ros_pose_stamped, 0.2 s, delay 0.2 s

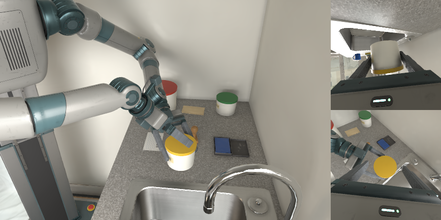R 529 368 230, 4 64 -77, 100 -6 0, 128. L 533 392 130, 88 -24 -41, 26 97 0, 99. Camera 1052 -80 748, -67 52 -53, 62 78 -1
right_pose: {position: {x: 0.5289, y: 0.3677, z: 0.2297}, orientation: {x: -0.685, y: -0.644, z: -0.247, w: 0.235}}
right_gripper: {position: 0.1280}
left_pose: {position: {x: 0.5330, y: 0.3919, z: 0.1304}, orientation: {x: 0.111, y: 0.832, z: -0.069, w: 0.539}}
left_gripper: {position: 0.0995}

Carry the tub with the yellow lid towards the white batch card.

right_pose: {position: {x: 0.5296, y: 0.3693, z: 0.2283}, orientation: {x: -0.685, y: -0.643, z: -0.249, w: 0.234}}
left_pose: {position: {x: 0.5325, y: 0.3876, z: 0.1305}, orientation: {x: 0.118, y: 0.831, z: -0.074, w: 0.539}}
left_gripper: {position: 0.0896}
